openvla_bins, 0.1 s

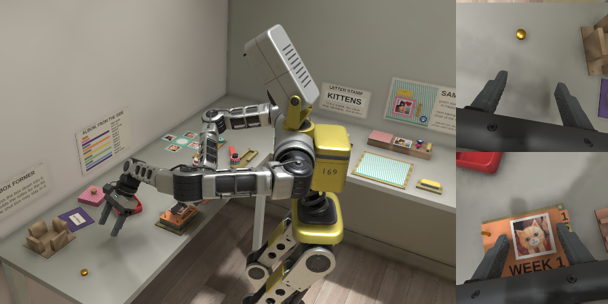R -174 198 1546, -51 55 66, 50 -43 75, 66. L -385 241 1360, -43 90 8, -68 -38 62, 66. Base. Camera 1007, 3 -86 -50

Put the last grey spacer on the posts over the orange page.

128 124 126 128 128 128 153 128 128 128 128 128 128 153 128 128 128
